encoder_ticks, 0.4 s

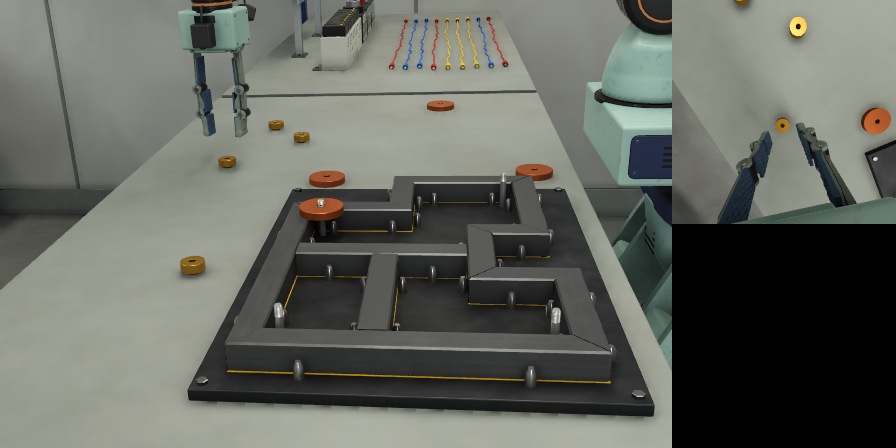R joints 4 55 -6 56 6 70 -89, 677 -82 927, -1 1 -100, -98 19 1, 45. Torso joints 348. Base. Camera 328 1170 1251, 13 -92 -37, -99 -12 -5
2099,2679,1977,2680,2115,2842,1036,45,348,0,0,2048

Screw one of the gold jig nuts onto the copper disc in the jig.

2100,2682,1978,2683,2114,2831,1029,45,348,0,0,2048
